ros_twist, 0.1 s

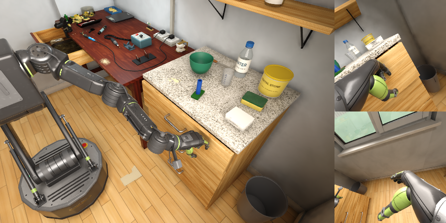R 560 -86 371, 4 77 -63, 93 -27 -26, 96, tips 15 -12 123, 21 106 124, 4 106 125, -13 107 122, -28 104 102. L 656 552 88, 21 37 -90, -22 -88 -41, 27, tips 15 -18 125, 15 -76 125, 7 -43 74, -10 -40 66, -21 -39 59. Camera 880 182 766, -53 44 -73, 64 77 0

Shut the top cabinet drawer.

right_twist: {linear: {x: 0.000, y: 0.000, z: 0.000}, angular: {x: 0.00, y: 0.00, z: 0.00}}
right_gripper: {position: 0.096}
right_thumb: {thumb_x: 0.000, thumb_y: 0.000, thumb_z: 0.000}
right_index: {index_x: 0.000, index_y: 0.000, index_z: 0.000}
right_middle: {middle_x: 0.000, middle_y: 0.000, middle_z: 0.000}
right_ring: {ring_x: 0.000, ring_y: 0.000, ring_z: 0.000}
right_little: {little_x: 0.000, little_y: 0.000, little_z: 0.000}
left_twist: {linear: {x: 0.001, y: 0.042, z: 0.002}, angular: {x: 0.00, y: 0.00, z: 0.00}}
left_gripper: {position: 0.029}
left_thumb: {thumb_x: 0.000, thumb_y: 0.000, thumb_z: 0.000}
left_index: {index_x: 0.000, index_y: 0.000, index_z: 0.000}
left_middle: {middle_x: 0.000, middle_y: 0.000, middle_z: 0.000}
left_ring: {ring_x: 0.000, ring_y: 0.000, ring_z: 0.000}
left_little: {little_x: 0.000, little_y: 0.000, little_z: 0.000}
